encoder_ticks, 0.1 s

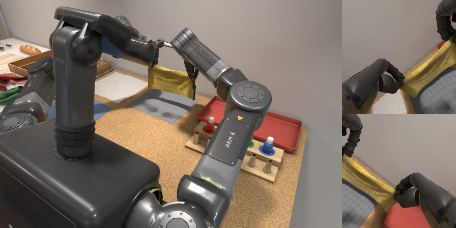R joints 118 2 -84 63 60 -75 59, 685 76 977, 19 2 -98, 98 10 19, 0, tips 20 42 123, 23 56 126, 5 46 125, -10 43 56, -22 42 51. L joints 107 47 -68 84 66 -73 29, 686 272 978, 19 -2 -98, -98 11 -19, 0, tips 15 -41 123, 25 -51 126, 6 -54 124, -10 -43 56, -22 -41 51. Torso joints 138. Base. Camera -100 -305 1380, 71 43 -56, 54 -84 3
3391,2065,1088,2768,2728,1195,2717,0,20,42,123,23,56,126,5,46,125,-10,43,56,-22,42,51,3266,2580,1280,2998,2796,1220,2378,0,15,-41,123,25,-51,126,6,-54,124,-10,-43,56,-22,-41,51,138,0,0,2048

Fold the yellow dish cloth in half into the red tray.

3379,2069,1078,2706,2715,1255,2671,0,17,50,120,22,49,123,5,41,122,-11,43,56,-21,41,51,3266,2518,1263,2920,2769,1266,2369,0,16,-51,119,21,-40,122,5,-49,122,-10,-43,56,-21,-41,51,139,0,0,2048
